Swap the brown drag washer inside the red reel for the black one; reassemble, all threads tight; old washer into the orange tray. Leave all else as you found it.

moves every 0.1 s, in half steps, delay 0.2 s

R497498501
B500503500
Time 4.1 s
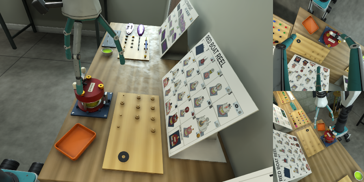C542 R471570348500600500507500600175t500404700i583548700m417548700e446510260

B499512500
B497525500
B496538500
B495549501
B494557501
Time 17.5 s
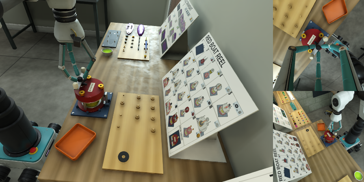C542 R452595369500600500400500506024t500481699i516509700m484509699e435522279

R497498501500652500500e488470498
R497498501500652500500
R499498502500652500500e489468502
R499498504500652500500
R499498504500652500500e488466504
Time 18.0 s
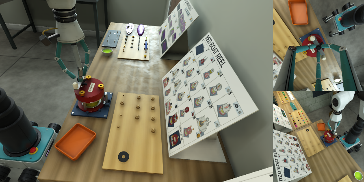C542 R452595369500600500470500595025t500481699i516510700m483509699e433514280

R497498501500652500500
R499498502500652500500e486464503
R497500501500652500500
R499500504500652500500e483460504
R497498503500652500500
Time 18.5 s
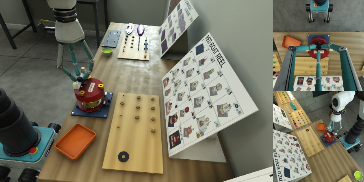C542 R452595369500600500563500578025t500481699i516510700m483509699e431508282

R499498502500652500500
R499500502500652500500e484464509
R499504502501652498500
R497508503501652498500e483460517
R497510503500644500500e483460517
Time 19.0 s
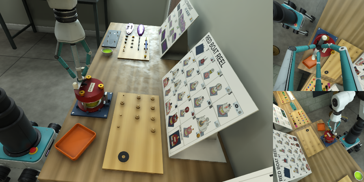C542 R452596369500600500598500479025t500481699i516510700m483509699e428500284

R497506501500604500500e487472512
hold
R497500501500520500500
hold
hold
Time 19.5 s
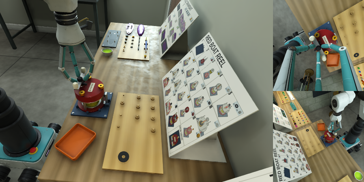C542 R452597369500600500547500412025t500481699i516510700m483509699e425493288

hold
Rt500505500i495497500m504498500
hold
R497500501t500505500i495497500m504498500
Rt500501500i499500499m504498500
Rm504498500
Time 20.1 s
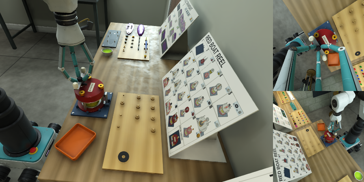C542 R452597369500600500545500411018t500485700i513508700m487508699e425493288

R497498501t500502499i496498498m501499499
Rt500507498i490494497m505497498
Rm506496497
Rt500507498
hold
R497498501500474500500i491494497m506497498
R497498501500426500500t500507498
R497498501500382500500e514536480
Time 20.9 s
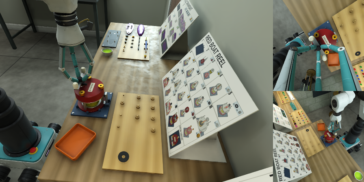C542 R452598369500600500545500411015t500486699i513507700m489506699e425493288

R497498501500358500500i491493497m507497498
R497496501501350498500i490492496m508496497
R497496501501348498500t500508497i489491496m509496497e515546478
R497498501500346500500i488490495m510495496
R497498503498346499500i489491495
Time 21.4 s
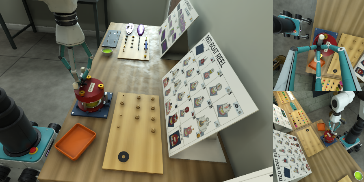C542 R452598369500600501599500487015t500487699i513508700m489507699e428502283

R499498504498346499500e514540486
R499496504500346500500
R497496503500346500500e509536486
R497496503500346500500
R497496501500346500500e508532490
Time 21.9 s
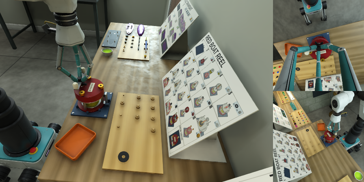C542 R452598369500600500564500576014t500487699i512508700m488506699e431508282

R497496501500346500500
R497496501500346500500i490490496m512496496
R497498501501348498500e505534491
R497498501498348499500
R497496501499346497500
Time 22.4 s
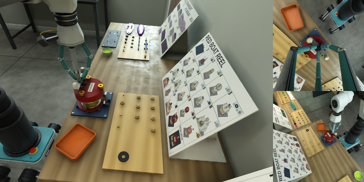C542 R452598369500600501450499587014t500487699i512508700m488507699e433517280

R497496501498346499500e507530494
R497496501500346500500
R497496501500346500500
R497498501500346500500e505530493
R497498501500346500500
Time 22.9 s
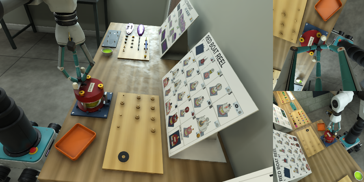C542 R452598369500600500400500495014t500487699i512507700m488507699e435523279

R497498501500346500500e504526495
R497496501500372500500
R499496502501420498500
hold
hold
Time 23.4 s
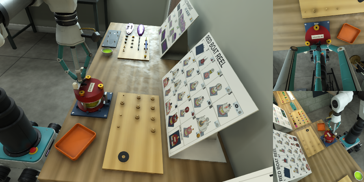C542 R452598369499600500445500417014t500486699i512507700m488506699e436527279

hold
hold
R499498502498506499500t500506498i492494497m509498497
R499496502498518499500t500502499i497498499m503499499
R499494502500558500500t500499500i501500500m499500500e495486496
R497490501500602500500t500499500i501500500m499500500
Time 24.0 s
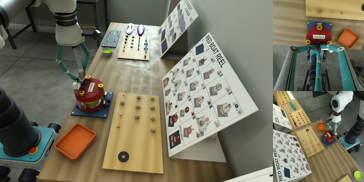C542 R452598369500600500451500413014t500486699i512507700m488506699e436528279

R497486501500634500500t500498500i502501500m499500500
R497486501500646500500t500498500m499500500e490468498
R497490503500650500500t500497500i503502500m498501500e490466498
R497494501500652500500t500498500e488464498
R499498504500652500500m498501500
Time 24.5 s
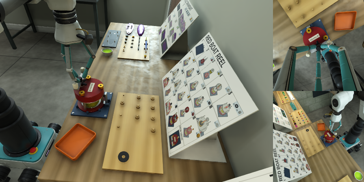C542 R452596369500600500404500473020t500483699i515508700m486508699e435522279

R499496502500652500500m499501500
R497498503500652500500t500499500e491474501
R497498501500652500500
R499498502500652500500i500500499e487466499
R499498502500652500500
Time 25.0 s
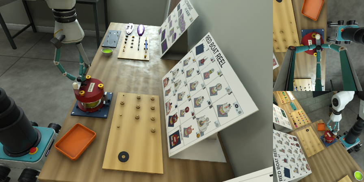C542 R452596369500600500432500573025t500481699i517509700m484509700e433516280

R499498504500652500500e487464501
R497498503500652500500
R499498502500652500500e485462505
R499498502500652500500
R497498501502654501500
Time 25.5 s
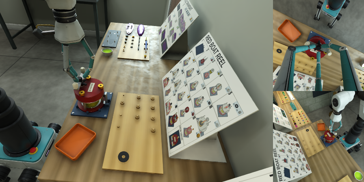C542 R452596369500600500524500597025t500480699i517509699m484509700e431510281

R497498503500652500500e485464507
R497498501500652500500
R499498504500652500500e482458513
R499500502500652500500
R499504502500652500500e481456516
